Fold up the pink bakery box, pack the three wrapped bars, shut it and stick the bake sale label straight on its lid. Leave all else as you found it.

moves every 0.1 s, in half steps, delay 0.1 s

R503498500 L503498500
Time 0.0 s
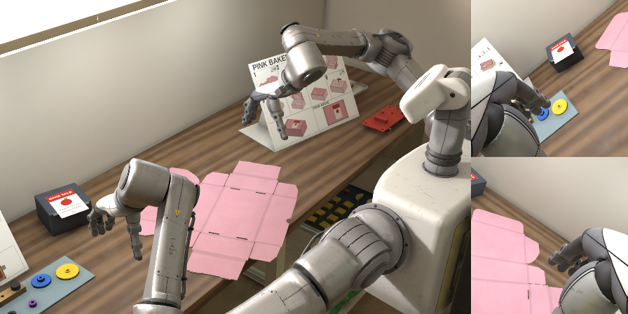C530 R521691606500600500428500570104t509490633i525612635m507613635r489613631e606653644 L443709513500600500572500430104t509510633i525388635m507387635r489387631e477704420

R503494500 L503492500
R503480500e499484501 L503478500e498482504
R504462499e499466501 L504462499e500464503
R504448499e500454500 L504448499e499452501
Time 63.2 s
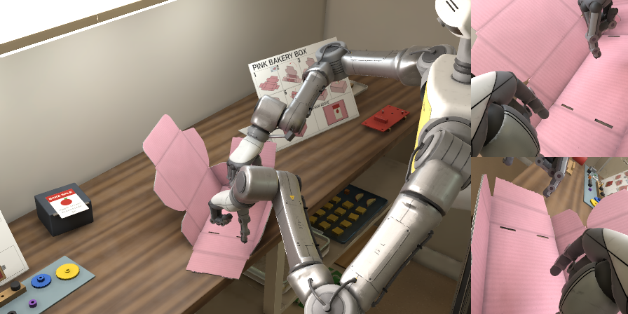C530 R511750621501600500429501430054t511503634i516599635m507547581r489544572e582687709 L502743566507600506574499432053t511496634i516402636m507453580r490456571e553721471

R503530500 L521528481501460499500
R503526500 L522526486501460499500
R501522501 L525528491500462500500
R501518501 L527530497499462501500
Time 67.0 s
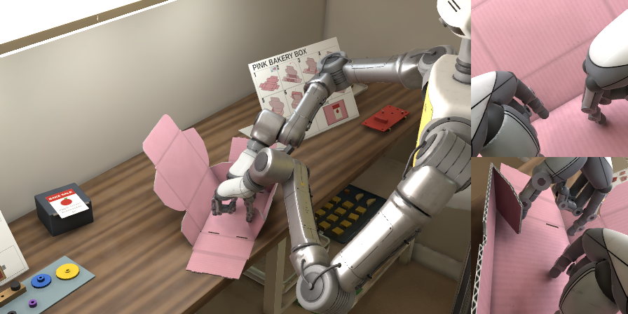C530 R510759621500600500429500430047t512508634i516595635m507547577r489544568e583694706 L503753597503599513597500477053t511496634i516401636m507453580r490456571e555741509

Rm500500501
Rm500500501r500500501 L485490489
L458474471
L446472452
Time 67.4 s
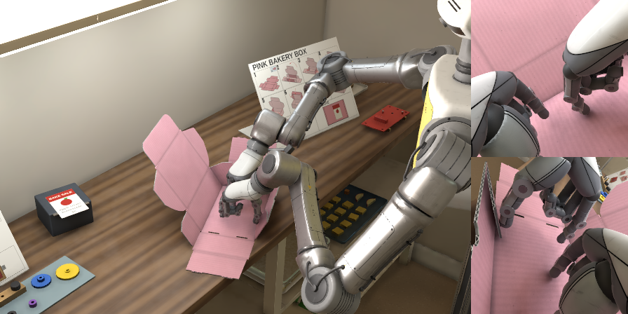C530 R510759621500600500429500430047t512508634i516595635m507547578r489544569e583694706 L506755597503599513597501477052t511496633i516401636m507453580r490456571e557742509

L451484437
L462496431509500498500t500501501e508488434
Ri500503500m500500501 L469504433523500496500e528496424
R506524503 L474510435532500493500
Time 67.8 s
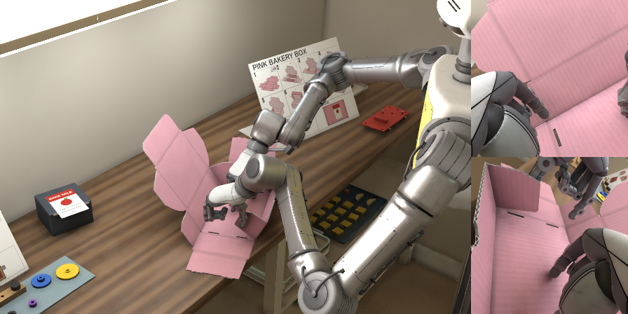C530 R510759621500600500429500430047t512508634i516595635m507547578r489544570e583694706 L496751585504599516597500477053t511496633i516401636m507453580r490456571e555738499

L476512435533500492500
L465512432532500493500
L449512425532498493500
L438510446524498494500
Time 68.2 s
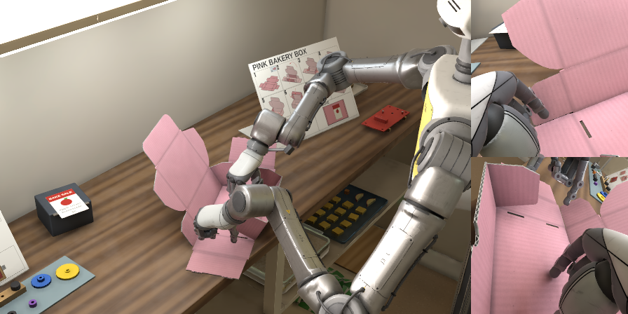C530 R510759621500600500429500430047t512508634i516595635m507547579r489544570e583694706 L490753572509592538597500476053t511497634i516401636m507453580r490456571e564738484

L434506484513500496500
L458502525504500499500
L494500554
L539496546497498503500
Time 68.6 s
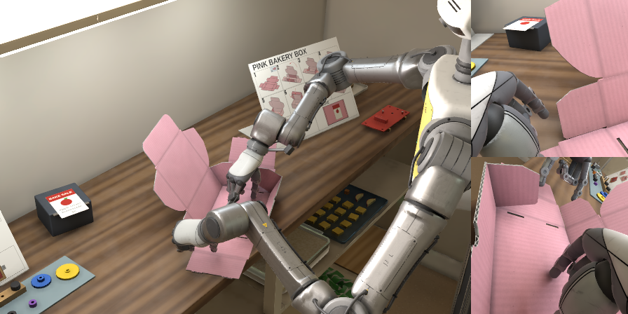C530 R510759621500600500429500430047t511507634i516594635m507547579r489544570e583694707 L478754568512587549597500476053t511497634i516401636m507453580r490456571e562736481

L570488521493498504500
L579482510489500502500
L571478519484502503500
L557480540480502505500
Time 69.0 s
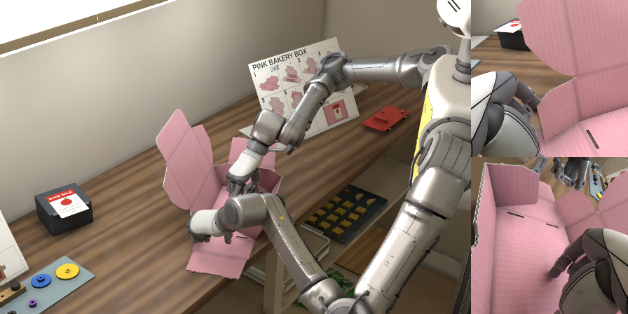C530 R510759621500600500429500430047t511507634i516594635m507547579r489544570e583694706 L490752573510589545597500477054t511497634i516400635m507453580r490456571e566739484

L545482559474500504500i501501500
L532490571470500506500i501502500
L519498577468502507500
L505508574471502507500i501501500
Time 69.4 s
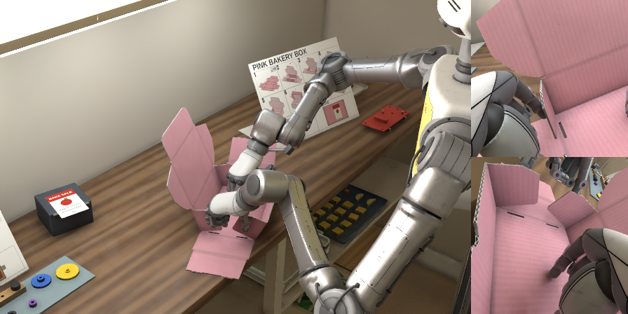C530 R510759621500600500429500430047t511507634i516594635m507547579r489544570e583694706 L499749583506596529597500478053t511497634i516401635m507453580r490456571e560740494

L495516566476502506500
L487522552484500503500
L481524539491500502500
R506526503 L485518522t500500499i501499500
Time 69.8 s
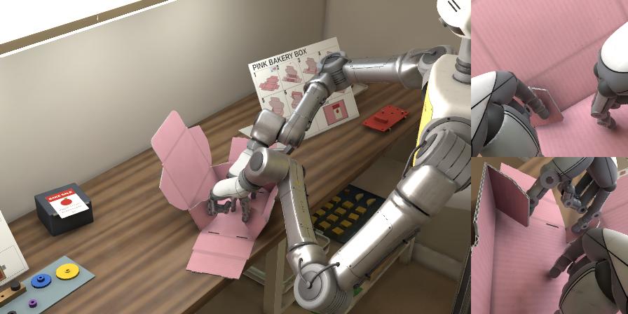C530 R510759621500600500429500430047t512508634i516595635m507547579r489544570e583694706 L499753596503599512597500477053t511497634i516403635m507453580r490456571e552739509

L492508510
L499500501500500500500i500498500
L500500500
hold
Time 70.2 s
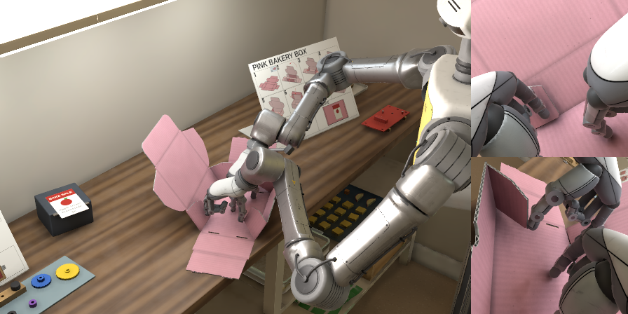C530 R510759621500600500429500430047t512508634i516595635m507547579r489544570e583694706 L496755599502599510597500477052t511496633i517403635m507453580r490456571e551738512

L500500500
Lt500500501
hold
hold
L499502501i499498500
